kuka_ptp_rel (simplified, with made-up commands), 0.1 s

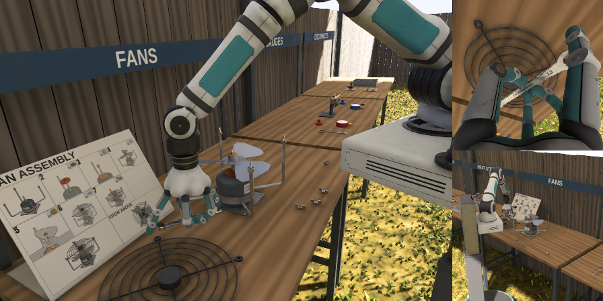R joints -60 45 92 0 43 -120, 351 510 113, 1 0 -100, -100 -1 -1, 11, tips 0 -14 132, 92 -30 144, 7 11 132, -7 11 132, -94 -31 143. Torso joints 791. Base. Camera -227 779 526, 78 -51 -35, -57 -82 -6

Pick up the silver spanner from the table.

PTP_REL {A1 0.85, A2 -2.10, A3 0.08, A4 0.24, A5 2.23, A6 1.65}
GRIP(0.0)
SET_little({little_x 1.4, little_y 0.9, little_z 0.3})
